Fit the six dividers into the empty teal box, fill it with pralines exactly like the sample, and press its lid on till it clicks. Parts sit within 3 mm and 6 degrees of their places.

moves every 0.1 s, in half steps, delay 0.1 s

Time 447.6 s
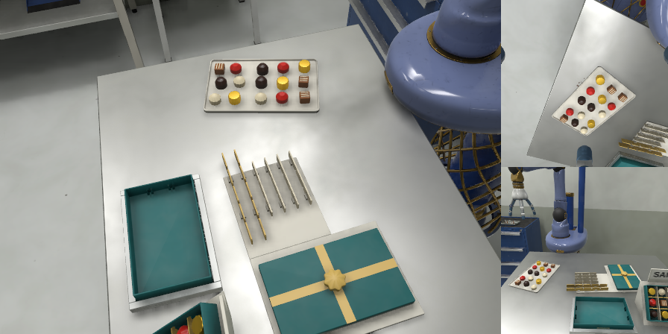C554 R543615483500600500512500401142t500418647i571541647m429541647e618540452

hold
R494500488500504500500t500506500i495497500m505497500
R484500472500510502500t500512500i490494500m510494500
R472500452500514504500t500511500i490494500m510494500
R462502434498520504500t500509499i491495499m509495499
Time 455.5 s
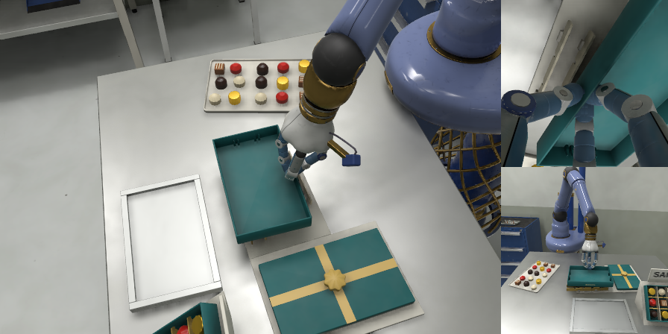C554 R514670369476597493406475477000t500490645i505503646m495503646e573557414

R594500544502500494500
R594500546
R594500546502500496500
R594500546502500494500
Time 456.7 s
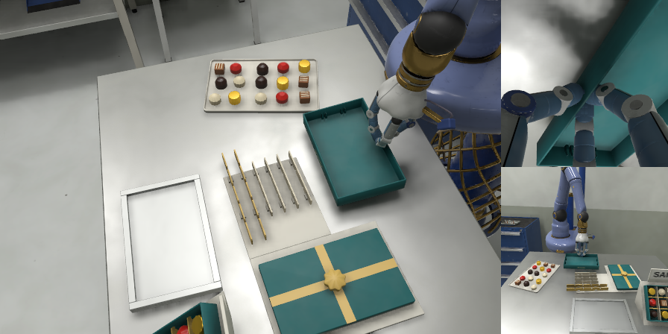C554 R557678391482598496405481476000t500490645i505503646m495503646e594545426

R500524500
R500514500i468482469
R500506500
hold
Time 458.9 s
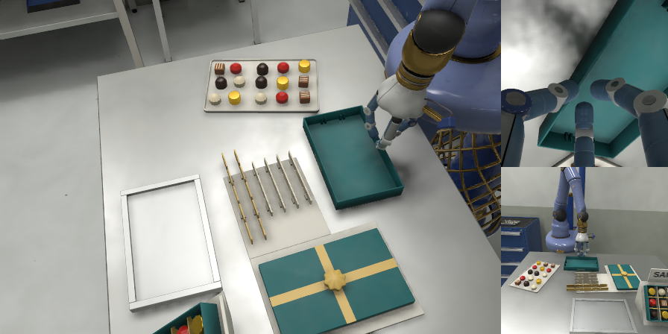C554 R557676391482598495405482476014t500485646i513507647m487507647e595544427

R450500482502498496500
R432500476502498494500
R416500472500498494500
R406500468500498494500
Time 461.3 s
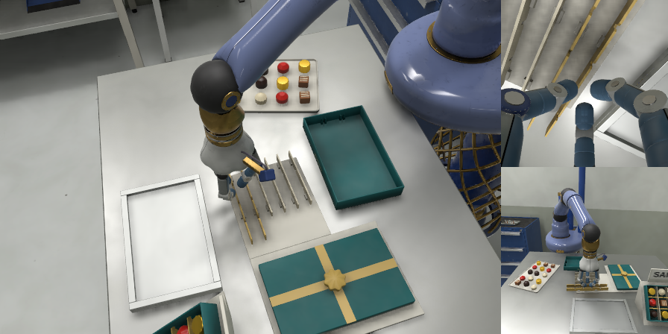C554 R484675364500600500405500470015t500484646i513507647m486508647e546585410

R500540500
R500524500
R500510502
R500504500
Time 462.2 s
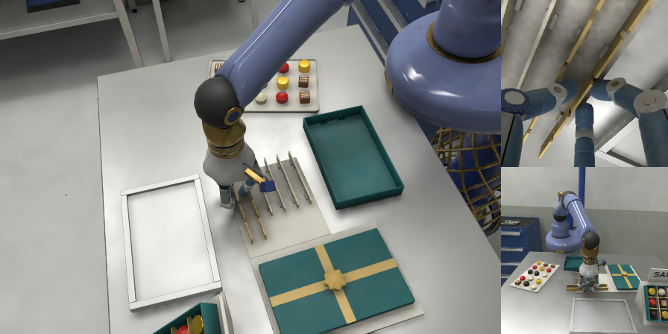C554 R484683364500600500405500470014t500485646i513507647m487508647e545589409

Rt500504500i495497500m504497500
Rt500504501i495498500m504497500
Rt500499500i499500499m505497500
Ri500500499m505497499
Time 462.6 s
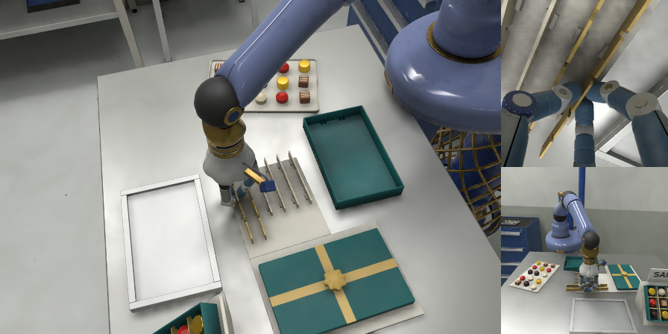C554 R484683364500600500405500470005t500489647i508505647m491505647e545589409

Rt500505498i495496497m504497497
Rt500511496i488493494m509495494
Rt500515493i483490490m514492490
R500498502t500514493i483490489m515491489
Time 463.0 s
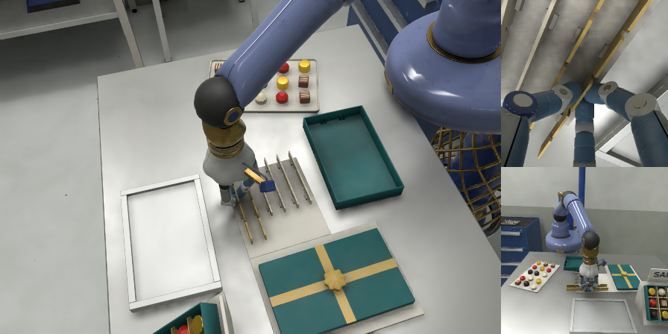C554 R484683364500600500405500470001t500490647i506504646m493504647e545589409

R500490502
R500482500
R500472500
R502464500
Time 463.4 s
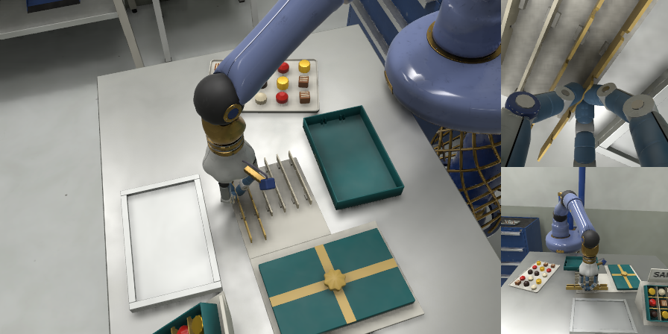C554 R484681364500600500405500470000t500491646i505504646m494504646e545588409

R516468506
R534476512500502500500
R556484520
R574490528500502498500
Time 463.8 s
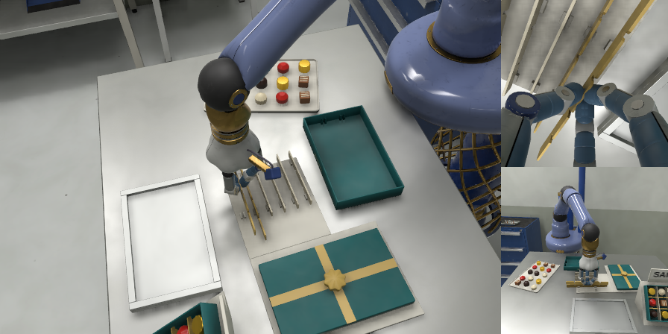C554 R487675365500600500404500471000t500491646i505504646m494504646e548581411

R584494532500502498500
R588498534
R592500534502502498500
R592500534
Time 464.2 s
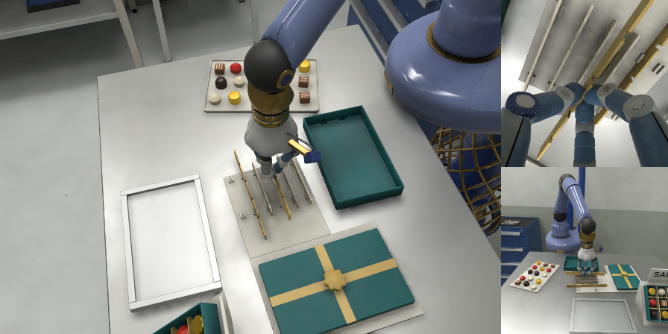C554 R505674372499600499404499472000t500491646i505504646m494504646e559566416

R592498534500502498500
R592500534
R592500534502502498500
R590500534502504498500
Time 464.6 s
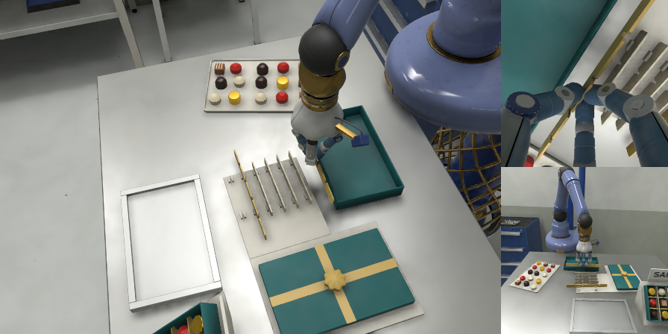C554 R525674380499600499404499474000t500491646i505504646m494504646e570556421

R580500530
R566500526
R548506518
R530510510500502498500
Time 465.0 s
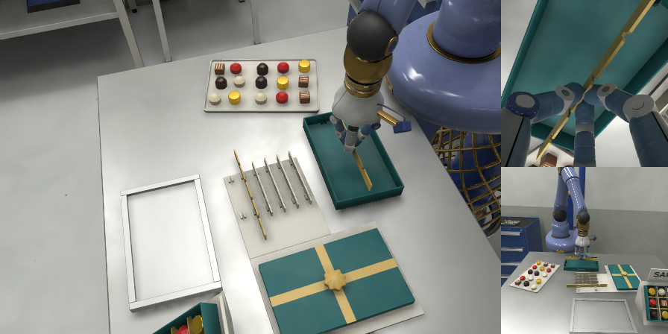C554 R542674387500600500403499475000t500491646i505504646m494504646e580549425

hold
R502500502
hold
R500500500
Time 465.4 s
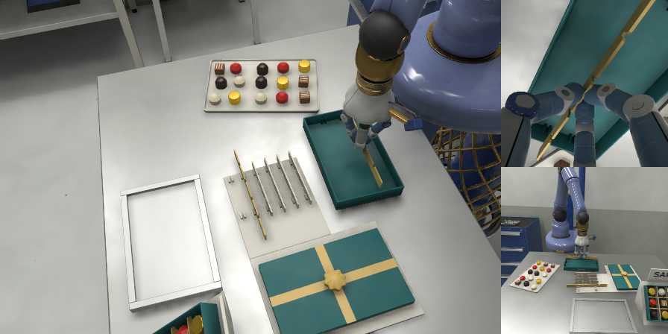C554 R546675388500600500403500476000t500491646i505504646m494504646e581549426

R500500500502500500500
R500500500506500498500
R500502500508498496500
R500506498510498498500
R500508498510500502500
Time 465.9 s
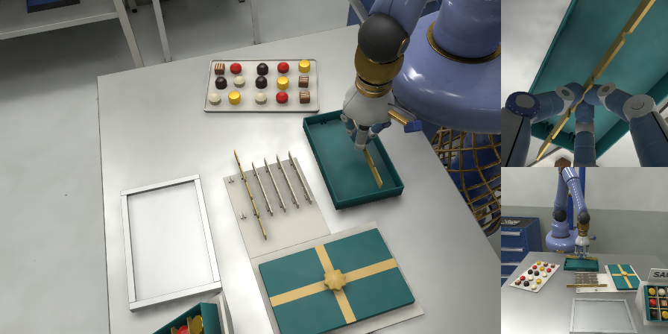C554 R546675388502600503403502476000t500491646i505504646m494504646e581549424

R502508494
R504508490500500500500
R502512494496500498500
R498516500492500498500
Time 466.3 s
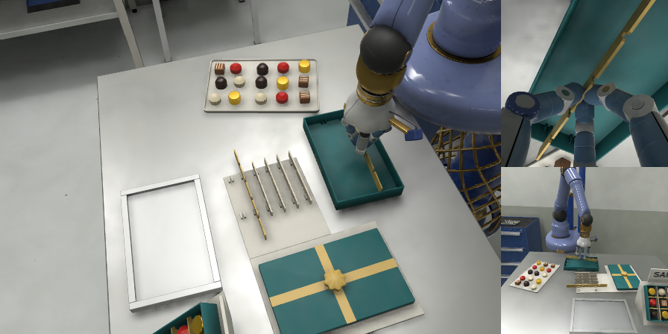C554 R546677387501600507403503476000t500491646i505504646m494504646e580551421

R498520504490500498500
R500524504490500498500
R500522502
R500514502
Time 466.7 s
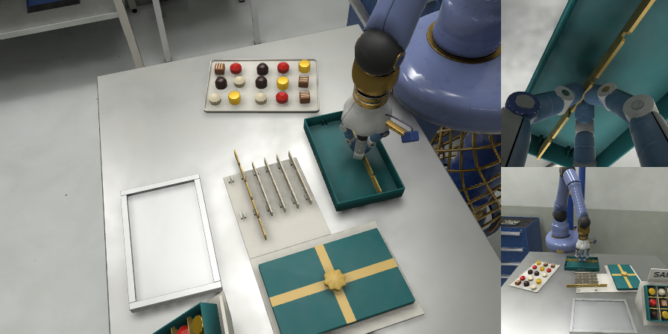C554 R546681387503600501403503476000t500491646i505504646m494504646e576552421

R500506502498500500500
hold
hold
hold
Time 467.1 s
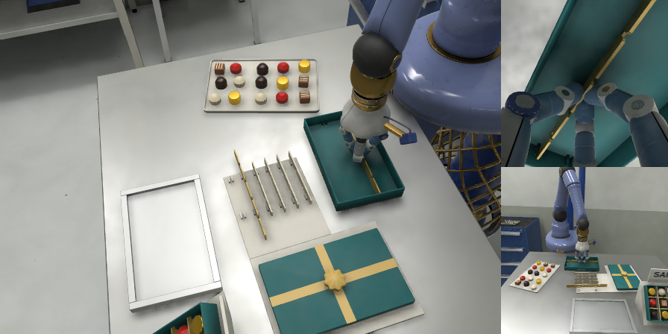C554 R546683387503600500403503476000t500491646i505504646m494504646e575553421

Rt500507497i492495495m508495495
Rt500499500i499500500m501500500
Ri501500500m499500500
Rt500499500i501501500m499501500
Rt500499499i502501499m498501499
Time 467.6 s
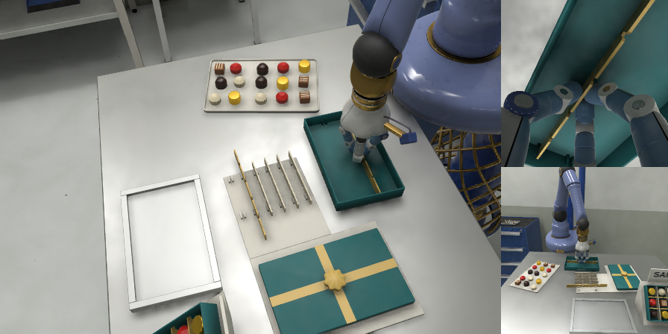C554 R546683387503600500403503476003t500489647i506505647m493505647e575553421

Rt500498499i502501499m498501499
Rt500495500i506502500m495502500
hold
Rt500498501
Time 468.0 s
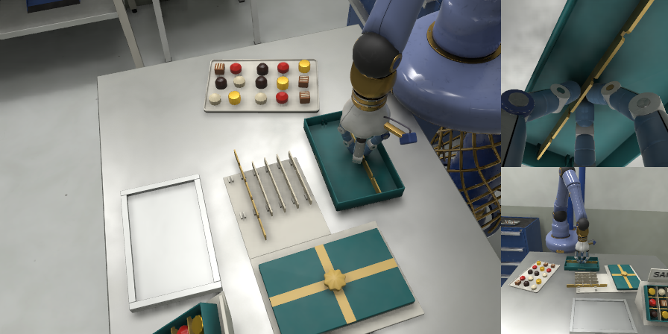C554 R546683387503600500403503476008t500486646i509506646m490506646e575553421

hold
R500494500
R500482500t500501499i501500500
R494470498
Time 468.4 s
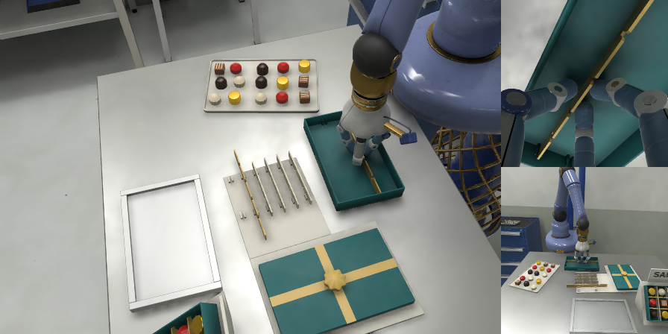C554 R546683387503600500403503476014t500484647i513507646m487507646e575553421

R482462494
R464466486500498500500
R440476478
R418488470500498502500
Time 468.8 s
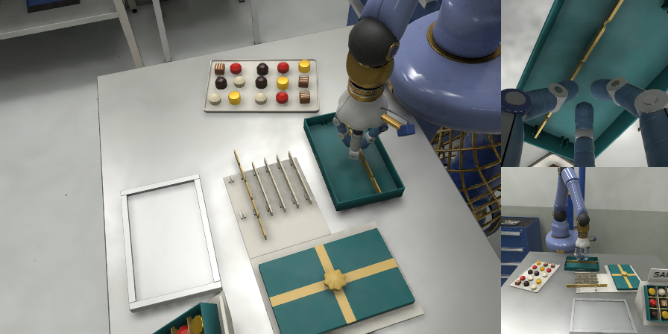C554 R542676386503600499403503475014t500485646i513507646m487507646e577551424

R404496466
R398498463500498502500
R396500461500496502500
R396500461
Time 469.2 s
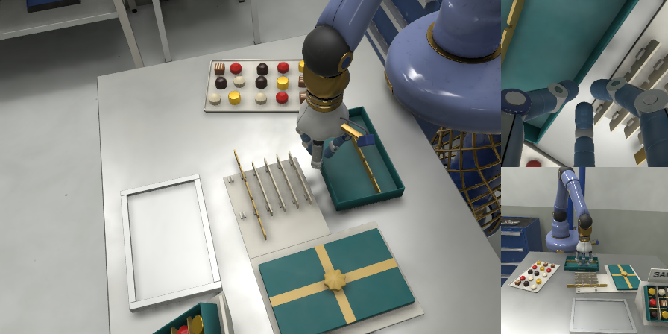C554 R523674378503600500404502474014t500485646i513507646m487507646e567558420

R396500461500498504500
R404500466
R416500470500498504500
R434502476
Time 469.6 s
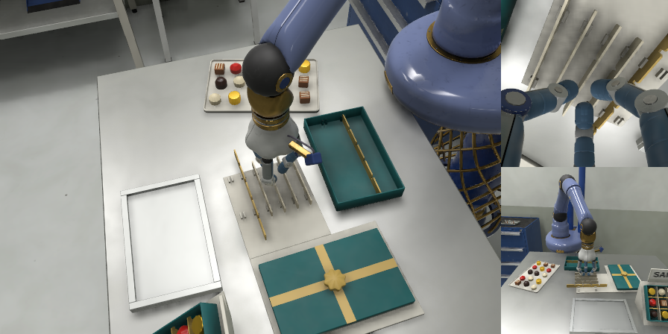C554 R501674370502600501404502472014t500485646i513507646m487507646e555570414

R458504484498498504500
R476504492
hold
hold
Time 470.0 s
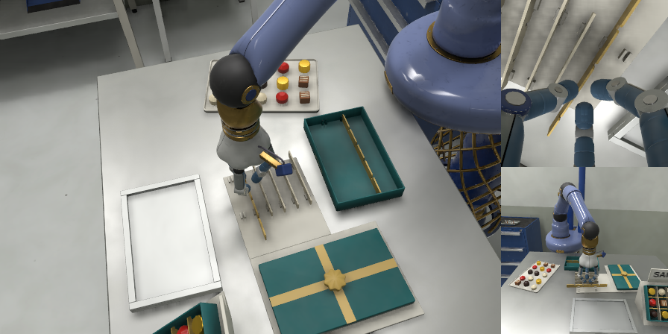C554 R490675366500600500404500470014t500485646i513507646m487507646e550579411

hold
R500522500
R500542498
R500540498
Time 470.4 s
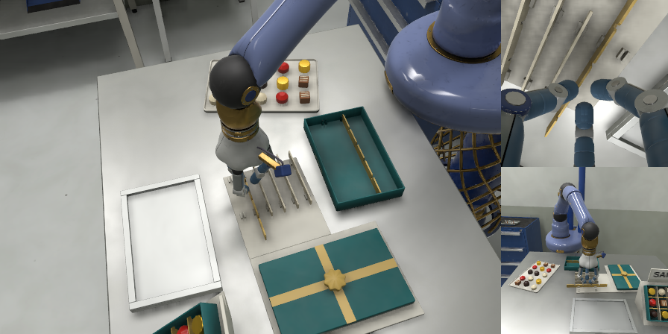C554 R490677366500600500404500470014t500485646i513507646m487507646e549579411

R500524500
R502512502
hold
hold
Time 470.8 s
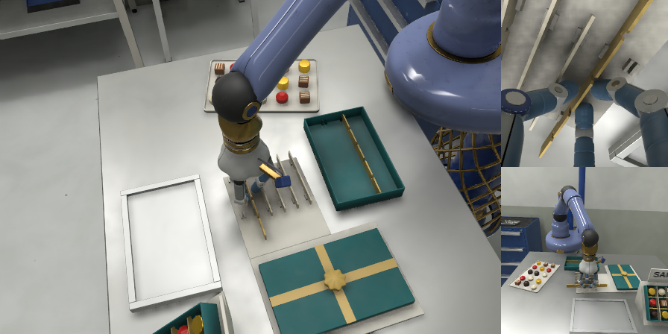C554 R490683366500600500404500470014t500485646i513507646m487507646e548582410

hold
Rt500504500i496498500m504498500
hold
Rt500504500i496498500m504498500
Rt500504500i496498500m505498500
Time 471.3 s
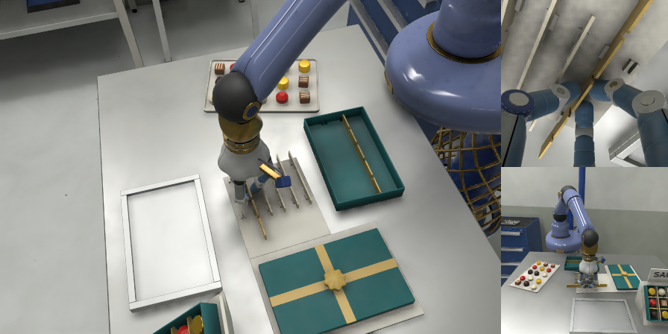C554 R490683366500600500404500470009t500488646i511506647m489506647e548582410

Rt500501500i496498500m505497500
Rt500499500i495497500m500499500
Ri495497499
Rt500507497i495496496m507496496
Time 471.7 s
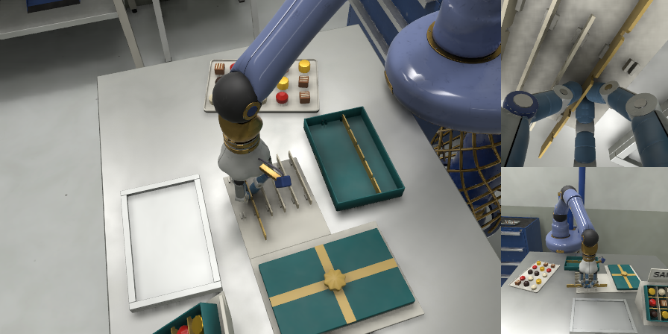C554 R490683366500600500404500470004t500488647i508505647m493505647e548582410

Rt500512495i489493492m514492492
Rt500515493i485491488m518490488
R500494500t500513493
R500486500
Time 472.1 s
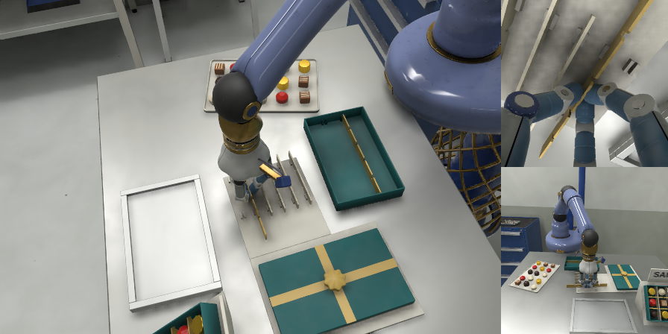C554 R490683366500600500404500470000t500491646i506504646m494504646e548582410

R500476500i486491490
R500468500
R510466504
R526472510
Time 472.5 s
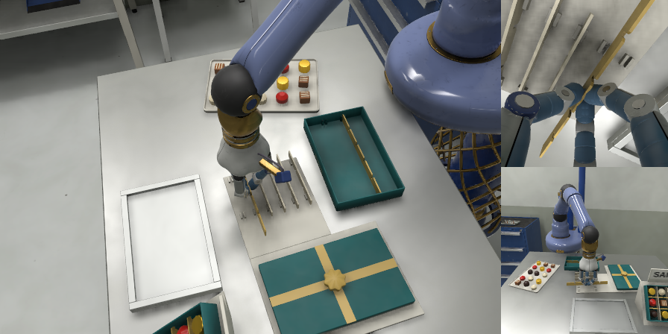C554 R490678366500600500405500470000t500491646i505504646m494504646e549580411

R548480520500502498500
R570488528500504498500
R586494534
R596496538502502500500
